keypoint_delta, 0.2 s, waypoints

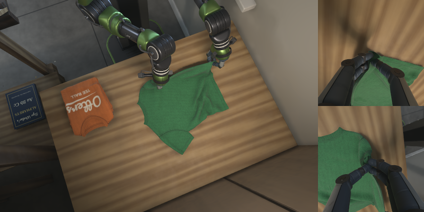R -11 858 294, -12 97 19, -16 -21 96, 0, tips 0 -8 144, 12 3 146, -12 2 147. L 253 897 386, 1 100 -1, 56 -1 -83, 0, tips 0 6 146, 12 -3 148, -12 -4 147. Base. Camera 973, 0 98 19, 100 0 0

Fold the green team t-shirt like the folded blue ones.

R513500467496498509494496508t500521488i500484491m500481490 L510500479491501518491498518t500475486i500521489m500520489 B500500500
